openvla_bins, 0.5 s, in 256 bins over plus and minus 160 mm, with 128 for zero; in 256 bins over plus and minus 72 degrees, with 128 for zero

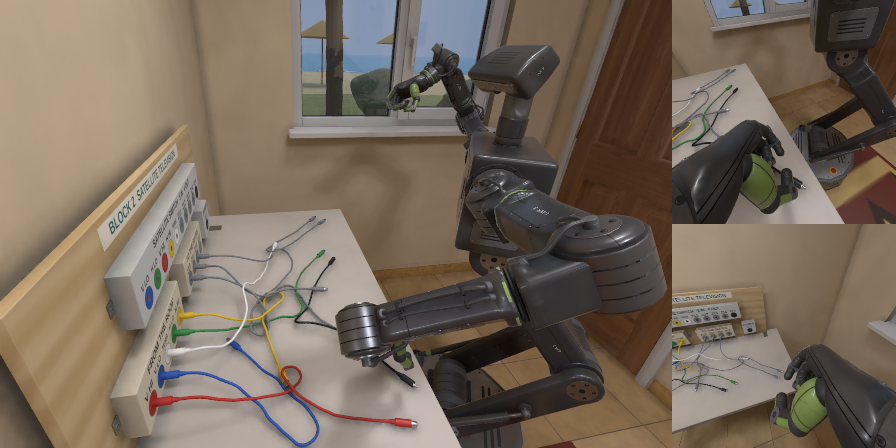R 206 -361 1099, -25 96 -10, -91 -20 35, 10, tips 17 29 107, 17 65 108, 7 44 74, -10 40 66, -21 40 59. L 131 243 639, 47 77 43, 8 45 -89, 10, tips 18 -29 106, 18 -65 108, 7 -43 74, -10 -40 66, -22 -39 60. Base. Camera 574, 3 -89 -45

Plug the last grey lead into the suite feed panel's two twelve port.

128 128 128 128 128 128 29 128 128 128 128 128 128 128 128 128 128 128 128 128 128 128 117 102 156 128 120 124 26 128 128 128 128 128 128 128 128 128 128 128 128 128 128 128 128 128 128
